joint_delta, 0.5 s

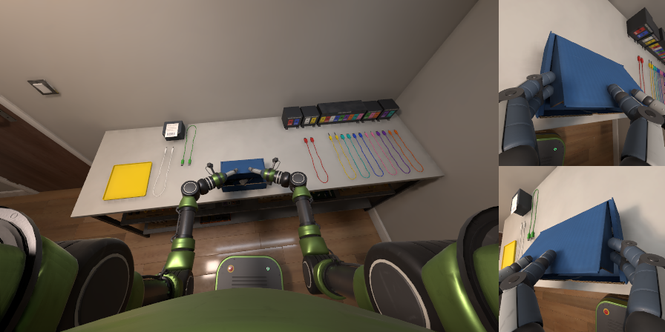R joints -2 -1 87 80 -64 55, 574 -48 934, 60 45 -66, 10 -86 -50, 78, tips 0 -48 146, 12 46 146, -12 49 147. L joints 4 -8 93 80 -59 57, 558 111 934, 67 -33 -67, 7 -86 50, 79, tips 0 48 145, 12 -46 147, -12 -49 147. Torso joints 747. Base. Head 0 58. Camera 101 0 1739, 53 0 -85, 0 -100 0

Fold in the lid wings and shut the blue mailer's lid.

R438490545286517509487t500497500i500504500m500487500 L429495537271521530497t500502500i500497500m500512500 B500500500 E501500
